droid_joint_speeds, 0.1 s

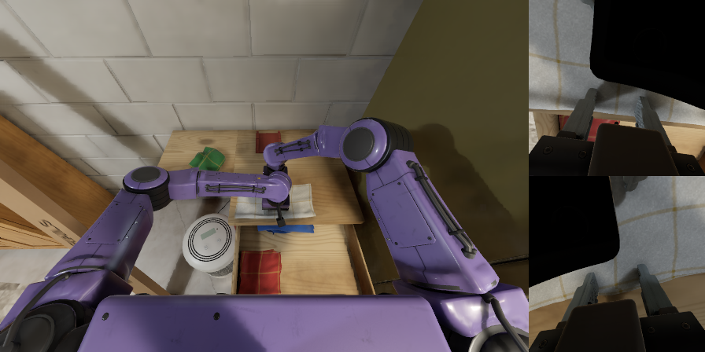R joints 108 -7 26 72 -17 -53 -124, 532 -43 867, -5 0 -100, 4 100 0, 57. L joints 76 12 78 93 -81 -91 109, 421 -40 869, 6 0 -100, -5 -100 0, 55. Torso joints 824. Base. Head 0 54. Camera 123 0 1530, 58 0 -81, 0 -100 0

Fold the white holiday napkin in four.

[-0.03, -0.01, -0.01, -0.02, -0.01, 0.01, 0.00, 0.40, -0.03, -0.01, -0.02, -0.04, -0.04, 0.04, -0.02, 0.42, 0.000, 0.000, 0.000, 0.00, 0.00, 0.00]
